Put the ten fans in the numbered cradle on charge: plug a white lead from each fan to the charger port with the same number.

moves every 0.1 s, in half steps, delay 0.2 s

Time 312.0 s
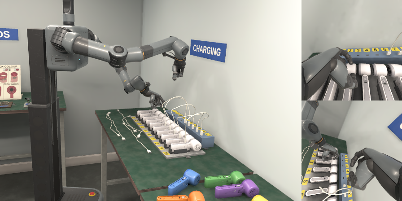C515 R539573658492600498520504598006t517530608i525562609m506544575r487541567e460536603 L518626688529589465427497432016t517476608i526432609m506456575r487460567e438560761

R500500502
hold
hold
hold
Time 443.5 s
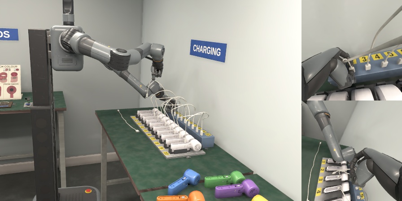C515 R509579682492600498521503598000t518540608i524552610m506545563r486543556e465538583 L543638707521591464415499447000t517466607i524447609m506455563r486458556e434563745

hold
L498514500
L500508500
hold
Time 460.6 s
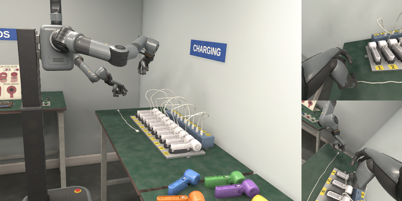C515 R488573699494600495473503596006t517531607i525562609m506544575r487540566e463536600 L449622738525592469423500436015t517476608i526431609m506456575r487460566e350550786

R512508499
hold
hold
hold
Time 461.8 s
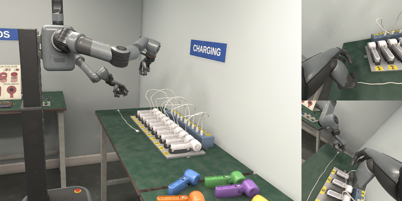C515 R491574697493600495474503597006t517531607i525562609m506544575r487540566e463536599 L453622737524592469423499437015t517476608i526431609m506456575r487460566e352551787

Re504516502 Le499510508
Re504520502 Le501512508
Re504522502 Le501516508
Re504522504 Le501516508
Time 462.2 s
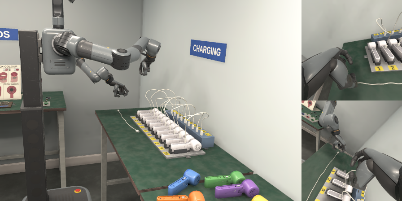C515 R492575697493600495474503597006t517531607i525562609m506544575r487540566e464540599 L453622737524592469423499437015t517476608i526431609m506456575r487460566e352553788

Re504524504 Le501518508
Re504524504 Le501516508
Re505524506 Le501516506
Re503522506 Le501516506
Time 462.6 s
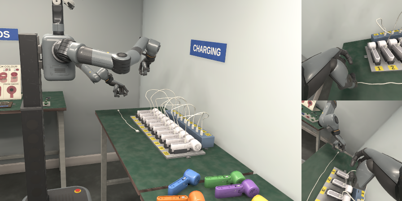C515 R492575697493600495474503597006t517531607i525562609m506544575r487540566e465544600 L453622737524592469423499437015t517476608i526431609m506456575r487460566e352556790

R500500500e503520506 L500500498e501514506
Re502518504 Le500512504
Re502516504 L500500500e500510504
Le500510502
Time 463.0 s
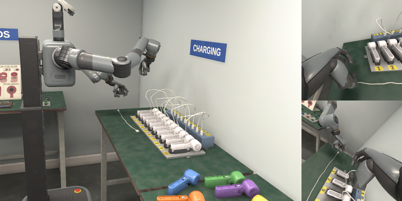C515 R492575697493600495474503597006t517531607i525562609m506544575r487540566e465550601 L453622737524592469423499437015t517476608i526431609m506456575r487460566e352560791

R498502500 L500502498
L500500500
hold
hold
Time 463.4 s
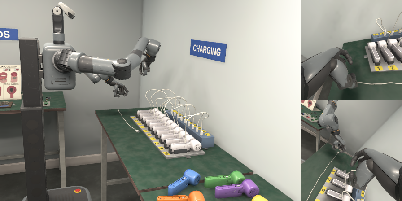C515 R492575697493600495474503597006t517531607i525562609m506544575r487540566e466551601 L453622737524592469423499437015t517476608i526431609m506456575r487460566e352561792

hold
R493514507500508500500t500499500i500501500 L500500524500502500500
R485530513500518498500 L502498550
R478544522500528498500 L501498578498504498500
R472554527502534498500 L500498596496508498500
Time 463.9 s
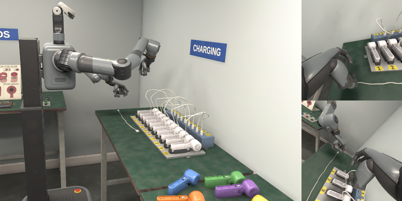C515 R491577698493600496478503598006t517530607i525563609m506544575r487540566e465552600 L453622741524592469422499437015t517476608i526431609m506456575r487460566e349557792

R468558529502536498500 L501498606498508500500
R468558529502538498500 L503496608498506500500
R470558529502538498500 L503496606498506498500
R468560529500536498500 L503496606498506498500
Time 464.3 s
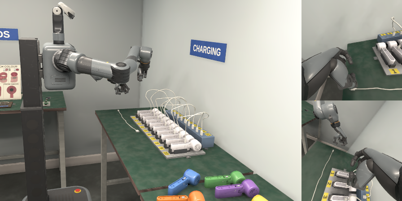C515 R485588704494600498503503600007t517530607i525563609m506544575r487540566e464557597 L454622761522591466419498441015t517476608i526431609m506456575r487460566e342544792

R468558529500536496500 L503498600498506500500
R468558529500536496500 L502498592498506500500
R468558529502536498500 L502498568500504498500
R470558529502538498500 L502498542500502498500
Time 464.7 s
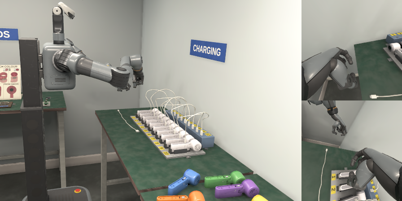C515 R479600709495600499527503596007t517530607i525563609m506544575r487540566e463562598 L454621781522591464417498445015t517476608i526431609m506456575r487460566e341539791

R470558529500538498500 L500498520500502500500
R470558529500538496500
R469558531500538496500
R468558529500536498500 L500502500
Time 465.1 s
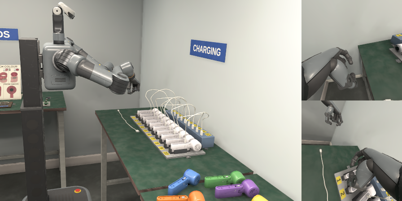C515 R473612716496600500552502585007t517530607i525563609m506544575r487540566e461572604 L455621791522590462415498447015t517476608i526431609m506456575r487460566e342537791

R470558529500536498500
R470558529498538496500e481540556
R469560531498538498500
R471558531500536498500
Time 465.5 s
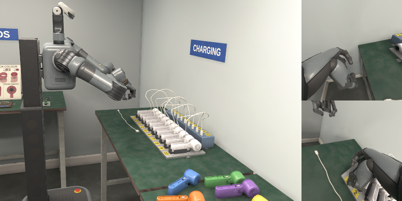C515 R466625722498600500574501568007t517530607i525563609m506544575r487540566e457583615 L454621792521590463415498447015t517476608i526431609m506456575r487460566e342537791

R470556527500534498500
R474550524498532498500
R480538520498524498500
R487524513500516498500
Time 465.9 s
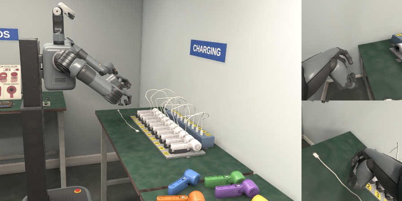C515 R460638729500600500589500545007t517530607i525563609m506544575r487540566e451591627 L455621792521590463415498447015t517476608i526431609m506456575r487460566e342537791

R494512505
R498504500500502500500
hold
hold
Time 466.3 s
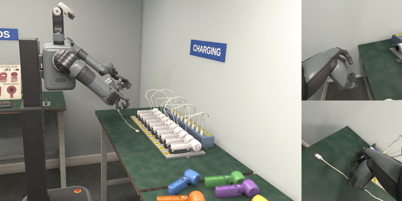C515 R457644732501600499594499533007t517530607i525563609m506544575r487540566e446595634 L454621792521590463415498447015t517476608i526431609m506456575r487460566e342537791

R500516500500500502500
R498534502e496504502
R498542502500502502500e494506503
R498540500e492508503
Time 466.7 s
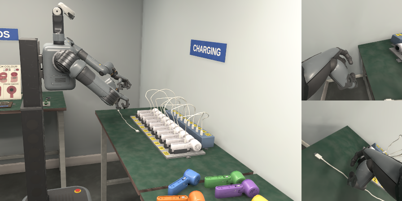C515 R456646732500600499595500533007t517530607i525563609m506544575r487540566e446595634 L454621792521590463415498447015t517476608i526431609m506456575r487460566e342537791

R498536500
R500528500
R500520500
R500512498
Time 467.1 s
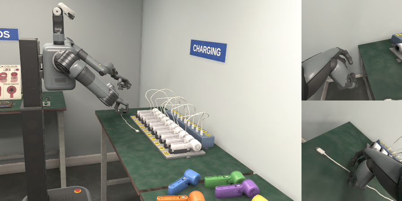C515 R456654732500600499595501532007t517530607i525563609m506544575r487540566e444597635 L454621792521590463415498447015t517476608i526431609m506456575r487460566e342537791

hold
hold
Rt501505501i500496501 L500500500
R502506498
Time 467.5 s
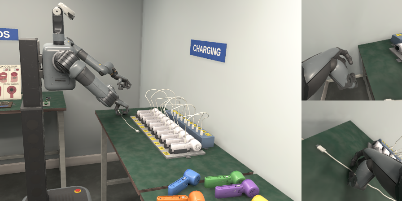C515 R456656732500600499595501532007t517530607i525563608m506544575r487540566e444597635 L454621792521590463415498447015t517476608i526431609m506456575r487460566e342537791

Ri499496500
R500506498t500502500i500495500
Rt500502500i500495500
hold
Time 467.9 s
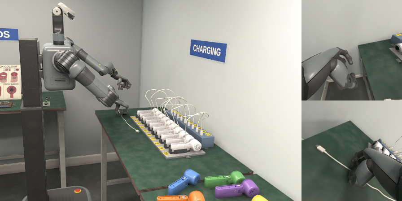C515 R456656732500600499595500532000t518535607i525558608m506544575r487540566e444597635 L454621791522590463415498447015t517476608i526431609m506456575r487460566e342537791

Rt500502501i500496501
Rt500503501i500496501
Ri500496500
Rt500504500i500495499
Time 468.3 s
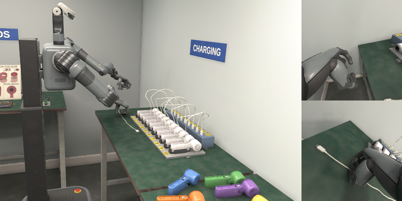C515 R456656732500600499595501532000t518537607i524553609m506544575r487540566e444597635 L454621791521590463415498447015t517476608i526431609m506456575r487460566e342537791

Ri500495499
R502496498500496500500t500504500
R500476498502488502500t500502499i500497499
R498450498502480502500t501509495i499491494m500500498r500500498
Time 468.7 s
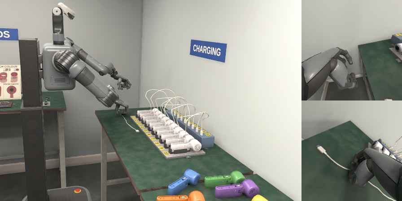C515 R456656732500600499594501533000t518538608i524551610m506544575r487540566e444597634 L454621792521590463415498447015t517476608i526431609m506456575r487460566e342537791

R494426497502472504500t502515491i499486489m500500497r500500497e534470471
R490414495504466504500t502517490i499485488e539464466
R485410493504462504500i499485488m500500497r500500497e535464467
R481410490503462506500m500500497r500500497e531464467
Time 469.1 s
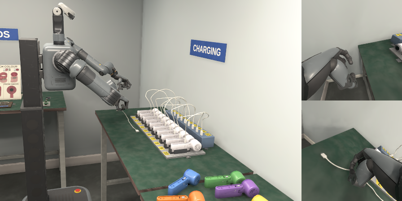C515 R455644731498600501588502548000t518538608i524550609m506544572r487541564e448594630 L454621792521590463415498447015t517476608i526431609m506456575r487460566e342537791

R477408486503464506500m500500497e529462469
R480406478503464506500m500500497r500500497e529460463
R489404465503466506500m500500497e528458453
R500408452503470506500m500500497r500501497e523456444 L503502488
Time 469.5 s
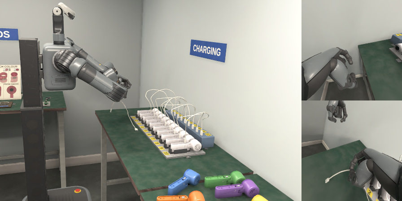C515 R450622728493600502569503573000t518538608i524550609m506544569r487541561e457584621 L454621792521590463415498447015t517476608i526431609m506456575r487460566e342537791

R511412443502472504500m500500497 L507504465
R519416436500474504500m500500497r500501498 L509508437
R524422432500476504500m500501498r500501499 L512512413
R528424431501478506500r500501499 L515514396e516538505
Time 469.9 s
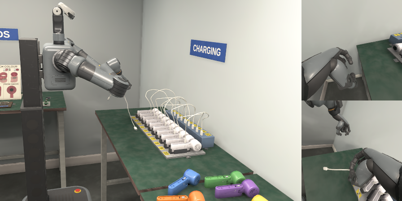C515 R451602717490599502551503586000t518538608i524550609m506544565r487542558e461574607 L456622784521590463415498447015t517476608i526431609m506456575r487460566e343540791

R530428429499478506500r500501499 L515514392
R532428429498480504500 L517514392
R534428429500482504500 L515516394
R534428429498482504500 L515514394500500500500
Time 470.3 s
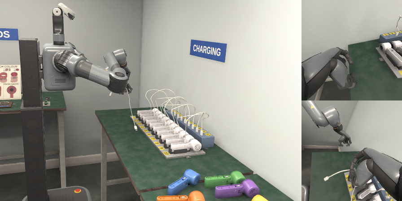C515 R456588703487599501538504592000t518538608i524550609m506545564r486543557e461567595 L458625764521590463415498447015t517476608i526431609m506456575r487460566e345546792

R532426431498480504500 L515514392
R531428439498480504500 L515516392
R528432447498484504500 L515516392e556574479
R523438460498486504500 L515516394e562570473
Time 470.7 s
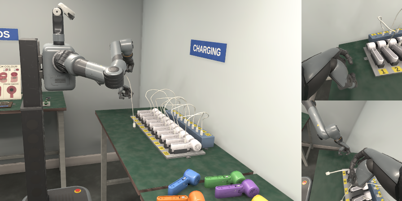C515 R463572689485599499524504597000t518538608i524550609m506545564r486543556e458559583 L462628741521590463415498447015t517476608i526431609m506456575r487460566e353562792

R516448473498488504500 L517514394e563572464
R509460483500490504500 L515516396500498500500e564572456
R505470492500494502500 L513514400e562562452
R502482496 L513512415500500500500e552550455
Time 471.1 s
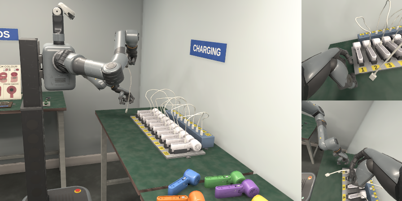C515 R467559681483598497513505599000t518538608i524550609m506545564r486543556e457553580 L465631715521590463416498446015t517476608i526431609m506456575r487460566e369582783

L509508439e537532467
L503504464
L501502486
hold
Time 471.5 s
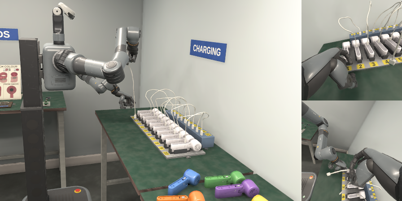C515 R467556680483598497512505599000t518538608i524550609m506545564r486543556e458552581 L467633701521590463416498446015t517476608i526431609m506456575r487460566e378590776

hold
hold
L500498500
hold
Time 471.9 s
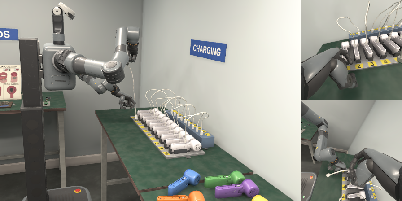C515 R467556680482598497512505599000t518538608i524550609m506545564r486543556e458552581 L467634701521590463416498446015t517476608i526431609m506456575r487460566e378590776

hold
hold
hold
hold
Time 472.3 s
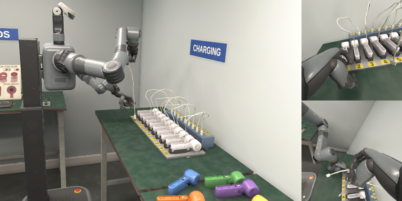C515 R467557680482598497512505599000t518538608i524550609m506545564r486543556e458552581 L467633701521590463416498446015t517476608i526431609m506456575r487460566e378590776

hold
hold
hold
hold
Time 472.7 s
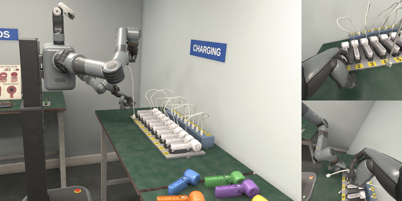C515 R467557680482598497512505599000t518538608i524550609m506545564r486543556e458552581 L467633701521590463416498446015t517476608i526431609m506456575r487460566e378590776

hold
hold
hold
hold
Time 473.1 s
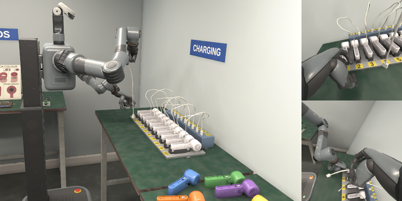C515 R467557680482598497512505599000t518538608i524550609m506545564r486543556e458552581 L467633701521590463416498446015t517476608i526431609m506456575r487460566e378590776

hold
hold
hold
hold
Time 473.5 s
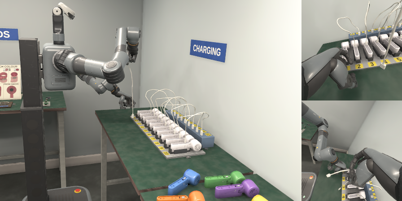C515 R467557680482598497512505599000t518538608i524550609m506545564r486543556e458552581 L467633701521590463416498446015t517476608i526431609m506456575r487460566e378590776

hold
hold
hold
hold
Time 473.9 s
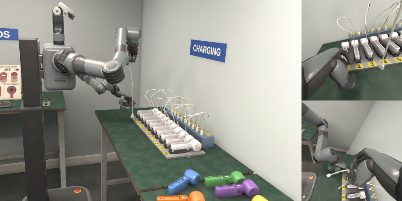C515 R467557680482598497512505599000t518538608i524550609m506545564r486543556e458552581 L467633701521590463416498446015t517476608i526431609m506456575r487460566e378590776

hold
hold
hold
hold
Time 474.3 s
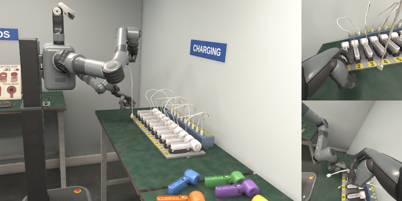C515 R467557680482598497512505599000t518538608i524550609m506545564r486543556e458552581 L467633701521590463416498446015t517476608i526431609m506456575r487460566e378590776

R500500498500492500500 L507504491500508500500
R502498496500484500500 L514510479498516498500
R503500492500474500500 L521514466496524498500
R503500490500468500500 L527518460496530498500
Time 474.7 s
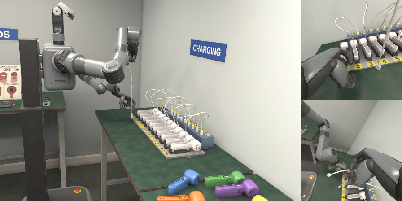C515 R467556680483598496506505600000t518538608i524550609m506545564r486543556e458552582 L469634699520590461413498451015t517476608i526431609m506456575r487460566e379590775

R501500490500468500500 L531518459496532496500
R501500492500472500500 L527516462496530496500e531492491
R501500494498478502500 L519512470496522498500
R502498496498486502500 L513508483498514498500
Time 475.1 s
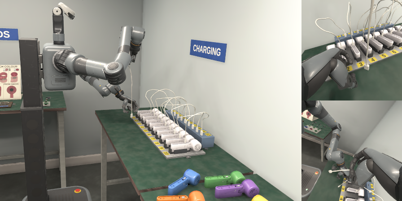C515 R467557677484598492483505598000t518539608i524550609m506545564r486543556e459554585 L474638690512589455404499472015t517476608i526431609m506456575r487460566e385589773

R500498500500494500500 L503504492
L500500498500502500500
hold
hold
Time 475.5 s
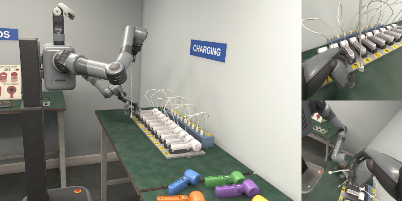C515 R468556677484598491477505597000t518539608i524550609m506545564r486543556e460554586 L476639687509588454402499479015t517476608i526431609m506456575r487460566e387589772

hold
hold
hold
hold
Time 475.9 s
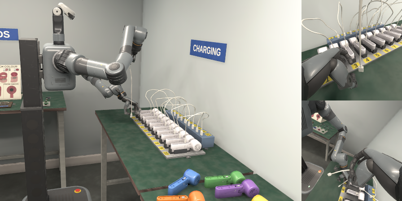C515 R468556677484598491477505597000t518539608i524550609m506545564r486543556e460554586 L476639687509588454402499479015t517476608i526431609m506456575r487460566e387588772

hold
hold
L496498478500506502500t501497500i500503501
L495496460502512504500t500495500i499504501
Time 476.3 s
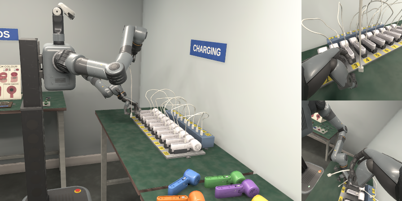C515 R468556677484598491477505597000t518539608i524550609m506545564r486543556e460554586 L476639687509588454402499479015t517476608i526431609m506456575r487460566e387588772

R500500498 L497496464504516504500i499505500
L500498480504514502500i500506500
L499498492502508502500i499506500
Lt500499500i499505500
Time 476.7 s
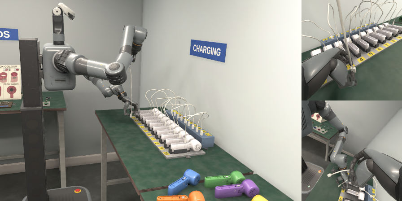C515 R468556677484598491477505597000t518539608i524550609m506545564r486543556e460554586 L475639681503589455401497487009t517471608i526436609m506456575r487460566e391588770

Lt500498500i499506500
Lt500497500i499506500
Lt500497500i499506500
Lt500496499i499506499
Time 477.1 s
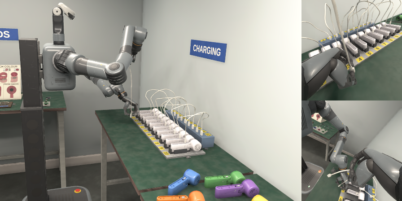C515 R468556677484598491477505597000t518539608i524550609m506545564r486543556e460554586 L475639681502590456401497489003t517470608i525443609m506456575r487460566e392587770

Lt500496499
Lt501495497i500505496m500500499r500500499
Lt502489495i499510493m500500497r500500497
R500500500 L500498504t503484491i499514489
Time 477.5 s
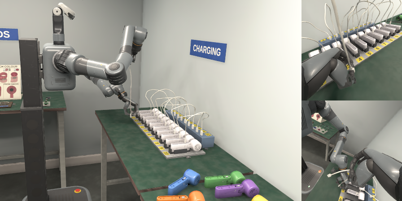C515 R468556677484598491477505597000t518539608i524550609m506545564r486543556e460554586 L475639680502590456401497489000t517467608i524448610m506456575r487460566e392587770

R502502502500502498500 L498492522500496500500t503485492i499513490m500500497r500500497
R504506504500506498500 L492482549500490500500t503483492i499515490m500500497r500500497e475480530
R507512509502512498500 L489474575500484500500m500500497e460472544
R509518515502516498500 L488466593500480498500m500500497r500500497e450466549
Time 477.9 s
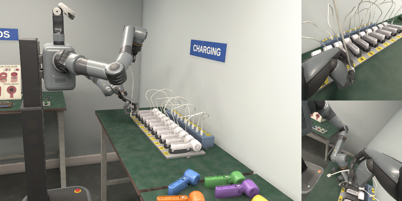C515 R468557677484598491479506598000t518539608i524550609m506545564r486543556e460554586 L474637686503590456401497486000t517466607i524448609m506456571r487459563e390585773

R516522517502518496500 L493466599500480500500m500500497r500500497
R524522518501520494500 L497466601500480500500
R530524521502520496500 L507468600500478500500m500500497r500499497
R534524523502520496500 L515470597500478500500
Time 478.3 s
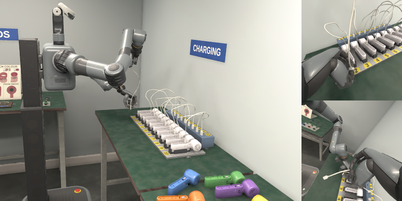C515 R471561680486599494490505599000t518539608i524550609m506545564r486543556e459556585 L473630704510589456404497473000t516466608i524448609m506456567r487459559e381579781

R542522524502520496500 L534474593500480500500e486460519
R548520524502518496500 L553478584500482500500m500499498r500499499
R554518523502516496500 L578486563500486500500
R556516521502512496500 L596496538500490500500
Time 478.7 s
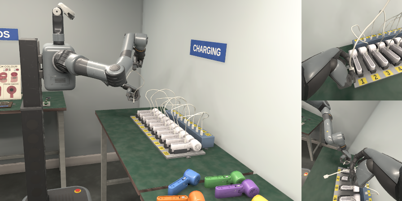C515 R481566686488599497507504600000t518539608i524550609m506545564r486543556e460557588 L480624727517589458410497457000t516466608i524448609m506456565r487458557e375569788

R556512519500510496500 L606502515502492500500
R554512517500510496500 L606504501502492500500e585510456
R548512516500508498500 L605506485e588508448
R541510514502506498500 L604504473502496498500e587508438
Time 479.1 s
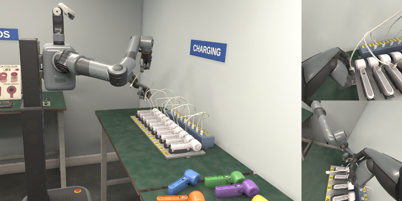C515 R491569690490599498514504599000t518539608i524550609m506545564r486543556e462557592 L499624732519589459413497452000t516466608i524448609m506455563r486458557e385571783

R537512513502506498500 L599506463502494500500
R533512511500506498500 L597508459
R525514508500504498500 L587514458500496498500
R519516506500504498500 L575516461
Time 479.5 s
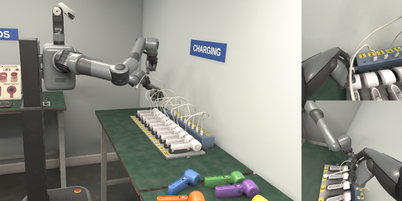C515 R500572693491600499519503598000t518539608i524550609m506545564r486543556e464557596 L521625727520590460414496449000t516466608i524448609m506455563r486458557e404572771

R512516505 L556522471
R508512503 L542524478502498500500
R504510502 L525524486
R502506502 L511520491
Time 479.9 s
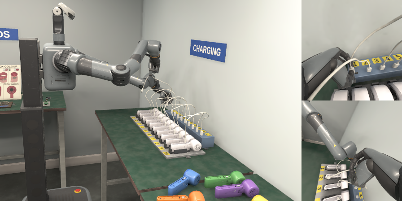C515 R505575694492600498522503598000t518539608i524550609m506545564r486543556e464558599 L537629720521589461415497447000t516466608i524448609m506455563r486458557e419573750

R500504500 L502512498
R498500500
hold
hold
